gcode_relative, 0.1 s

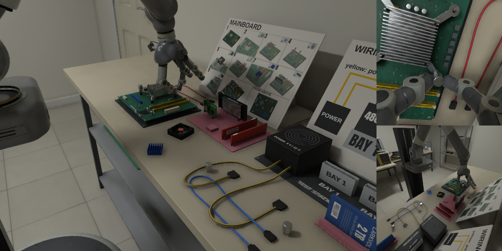R 602 126 60, 16 4 -99, 96 24 17, 11, tips 0 -20 175, 30 103 173, 0 14 177, -30 106 171. Camera 143 -760 434, 44 76 -47, 86 -51 -2

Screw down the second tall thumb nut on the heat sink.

G91 G1 X0.0 Y0.0 Z0.0 A0.0 B0.0 C-4.4 S0.0
M100 (ring) 0.0 6.1 -2.6
